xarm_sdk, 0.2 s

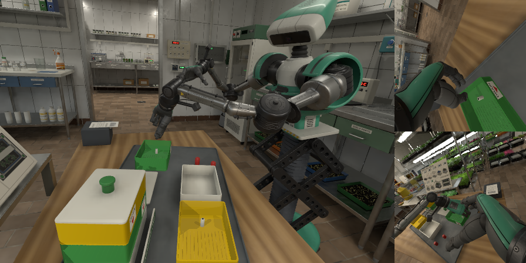R 504 -70 276, -3 88 -48, 100 6 4, 96, tips 15 -12 123, 21 106 124, 4 106 125, -13 107 122, -28 104 102. L 659 58 78, 38 11 -92, 11 98 16, 18, tips 15 -30 124, 24 -63 125, 6 -64 125, -10 -40 66, -21 -39 59. Camera 670 856 388, -20 -92 -34, -98 19 6
right.set_servo_cartesian([504.2, -70.3, 276.1, 175.0, -61.1, 97.6])
right.set_gripper_position(850)
right.move_thumb(14.9, -12.0, 123.1)
right.move_index(21.1, 105.6, 124.2)
right.move_middle(3.9, 106.3, 125.3)
right.move_ring(-12.6, 106.7, 121.6)
right.move_little(-28.1, 104.4, 102.2)
left.set_servo_cartesian([658.8, 58.3, 77.8, 170.0, 21.3, 170.1])
left.set_gripper_position(161)
left.move_thumb(15.1, -30.1, 124.0)
left.move_index(23.7, -62.9, 125.5)
left.move_middle(6.5, -63.7, 125.0)
left.move_ring(-9.9, -40.1, 65.8)
left.move_little(-21.0, -38.6, 59.4)

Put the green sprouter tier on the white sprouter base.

right.set_servo_cartesian([504.0, -70.2, 276.2, 175.1, -61.1, 97.6])
left.set_servo_cartesian([658.9, 58.7, 77.6, 170.0, 21.4, 170.2])
left.set_gripper_position(157)
left.move_thumb(15.2, -30.0, 124.0)
left.move_index(23.6, -63.0, 125.1)
left.move_ring(-10.1, -40.5, 66.1)
left.move_little(-20.7, -38.6, 59.4)
